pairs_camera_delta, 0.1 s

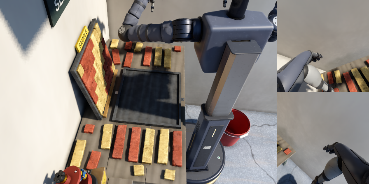R 496 -547 1466, -2 66 75, -7 -75 66, 96, tips 15 -12 123, 21 106 124, 4 106 125, -13 107 122, -28 104 102. L 80 -548 1554, -2 66 75, 7 75 -66, 96, tips 15 12 123, 21 -106 124, 4 -106 125, -13 -107 122, -28 -104 102. Base. Camera 1176, 2 -66 -75

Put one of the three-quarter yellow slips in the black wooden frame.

R: position x=+0 y=+1 z=-3 rotation rx=+0.2 ry=+0.0 rz=+0.0 | L: position x=+0 y=+1 z=-3 rotation rx=+0.3 ry=+0.0 rz=+0.0 | base forward=-1 left=+0 turn_left=+1.5
